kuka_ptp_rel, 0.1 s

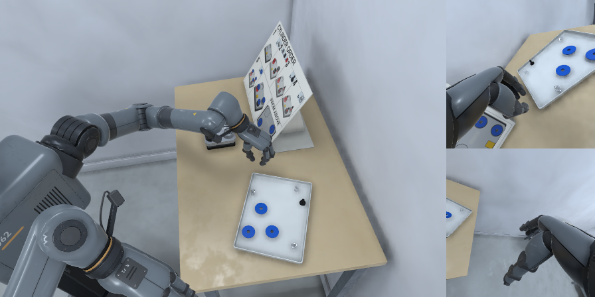R joints 82 44 -46 121 65 -111 82, 505 -3 309, 0 0 -100, 100 0 0, 96, tips 17 -13 122, 29 106 123, 6 107 125, -18 107 121. L joints -10 55 22 119 52 -79 16, 485 493 85, 0 0 -100, -99 -13 0, 17, tips 17 -30 124, 25 -63 125, 6 -64 124, -13 -40 67. Torso joints 609. Base. Camera 725 -72 915, -34 53 -78, 89 45 -9

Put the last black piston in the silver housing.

L: PTP_REL {A1 5.08, A2 0.81, A3 -4.82, A4 -3.18, A5 -1.56, A6 0.38, A7 2.20}
